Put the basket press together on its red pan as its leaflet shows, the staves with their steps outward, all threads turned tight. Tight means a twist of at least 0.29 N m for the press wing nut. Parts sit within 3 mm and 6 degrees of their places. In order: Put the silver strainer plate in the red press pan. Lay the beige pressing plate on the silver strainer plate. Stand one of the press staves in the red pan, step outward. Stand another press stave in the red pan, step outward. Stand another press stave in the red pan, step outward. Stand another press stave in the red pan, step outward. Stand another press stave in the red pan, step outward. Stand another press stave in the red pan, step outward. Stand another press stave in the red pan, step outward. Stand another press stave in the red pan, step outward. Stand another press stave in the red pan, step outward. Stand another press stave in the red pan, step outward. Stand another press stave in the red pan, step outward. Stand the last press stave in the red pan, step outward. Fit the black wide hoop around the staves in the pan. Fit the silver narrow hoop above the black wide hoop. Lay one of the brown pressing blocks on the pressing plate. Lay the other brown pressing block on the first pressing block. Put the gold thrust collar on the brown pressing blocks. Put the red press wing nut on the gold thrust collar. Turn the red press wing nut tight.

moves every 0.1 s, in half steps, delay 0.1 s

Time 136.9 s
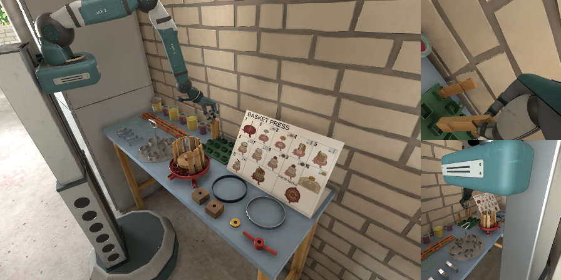C533 R485631500520594473576503565000t515536625i516556625m506544572e439492488

R377486420502516508500
R379484416502518508500
R383482410500520508500
R387484404498522506500
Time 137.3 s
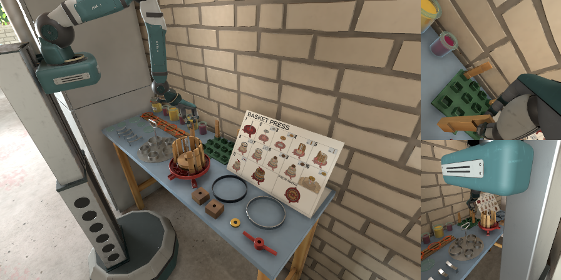C533 R459628484512595472582506556000t515536625i516556625m506544572e439487480

R398488396498526504500
R416496389498532502500
R452506384500538494500
R484514391500540490500
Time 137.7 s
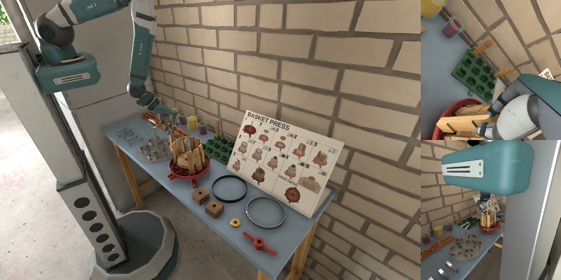C533 R440626464505595470592507539000t515536625i516556625m506544572e441490462

R509516414500530488500
R516512443498520490500
R511508472
hold
